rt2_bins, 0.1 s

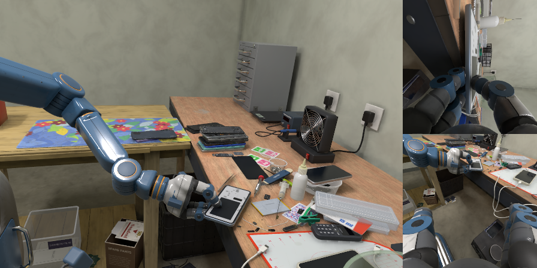R 367 -99 68, 57 70 -42, 78 -62 3, 115, tips 0 -72 116, 15 70 117, -15 70 117. L 569 168 16, 92 -32 -22, 21 -9 97, 0, tips 0 11 115, 15 -11 120, -15 -10 120. Camera 392 -388 417, 23 91 -35, 97 -21 7

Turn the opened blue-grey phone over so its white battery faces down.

0 128 128 128 128 128 128 0 128 128 128 128 128 128 128 128 128 128 128 127 128 128 128 255 128 128 128 128 128 128 128 128 128
